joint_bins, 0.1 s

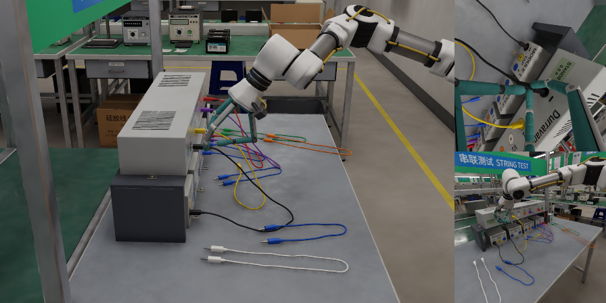R joints 120 17 -110 86 76 -66 74, 835 -7 969, 57 0 -82, 82 0 57, 8, tips 0 -16 168, 8 2 196, -7 2 196. Torso joints 221. Base. Camera 736 1152 1460, 4 -92 -40, -100 -4 0

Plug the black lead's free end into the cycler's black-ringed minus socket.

127 127 128 124 129 128 126 0 128 128 128 128 128 128 128 128 128 128 128 128 128
